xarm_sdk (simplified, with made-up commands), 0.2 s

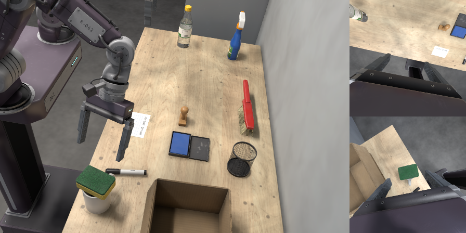R 381 -324 232, -12 -39 -91, -95 31 0, 110. L 402 274 320, 0 0 -100, 0 -100 0, 110. Camera 578 -859 900, -2 72 -69, 99 13 11
right.set_servo_cartesian([381.4, -323.6, 231.6, 180.0, -23.9, -107.8])
right.set_gripper_position(850)
left.set_servo_cartesian([401.9, 274.3, 320.2, -180.0, 0.1, 0.0])
left.set_gripper_position(850)

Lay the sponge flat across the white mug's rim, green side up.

finish()
